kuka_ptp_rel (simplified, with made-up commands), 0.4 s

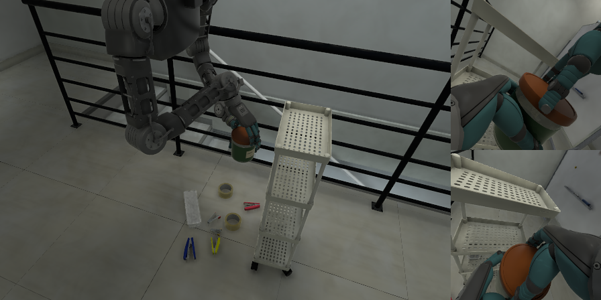R joints 5 17 -65 117 -23 -97 93, 316 3 789, 2 16 -99, 89 -46 -6, 96, tips 10 -13 122, 21 103 125, 4 105 126, -13 102 123. L joints -23 22 -38 94 26 13 54, 314 -2 720, 24 -91 -35, -97 -24 -4, 88, tips 14 10 123, 21 -93 125, 4 -93 126, -13 -92 122. Torso joints 379. Base. Camera 530 -891 1491, -24 72 -66, 94 34 3

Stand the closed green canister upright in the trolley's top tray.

R: PTP_REL {A1 -0.11, A2 0.05, A3 -0.07, A4 0.17, A5 -0.09, A6 -0.12, A7 0.01}
R: SET_thumb({thumb_x -17.6, thumb_y -50.7, thumb_z -4.7})
R: SET_index({index_x 4.1, index_y 23.4, index_z -3.8})
R: SET_middle({middle_x -0.1, middle_y 18.2, middle_z -2.4})
R: SET_ring({ring_x 0.8, ring_y 12.5, ring_z -2.4})
L: PTP_REL {A1 -0.06, A2 -0.02, A3 -0.01, A4 0.00, A5 0.00, A6 0.03, A7 -0.04}
L: GRIP(72.8)
